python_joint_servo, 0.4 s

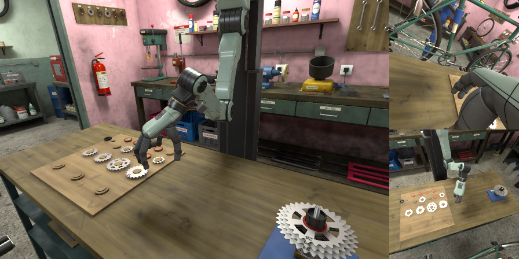R joints 2 21 107 -27 -98 35, 650 -102 123, 1 -1 -100, 67 -75 1, 82, tips 20 6 149, 31 107 150, 8 107 150, -14 48 80. Torso joints 645. Base. Camera 1150 226 450, -86 -36 -37, -36 93 -5
arm.servo_j([0.042, 0.360, 1.868, -0.463, -1.717, 0.610])
arm.gripper.move(0.082)
arm.move_thumb(0.020, 0.006, 0.149)
arm.move_index(0.031, 0.107, 0.150)
arm.move_middle(0.008, 0.107, 0.150)
arm.move_ring(-0.014, 0.048, 0.080)
torso.move(0.645)
base.move(0.000, 0.000, 0.000)

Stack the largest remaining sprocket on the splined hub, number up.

arm.servo_j([0.231, 0.341, 1.833, -0.483, -1.683, 0.652])
arm.move_index(0.031, 0.106, 0.150)
arm.move_ring(-0.013, 0.048, 0.080)
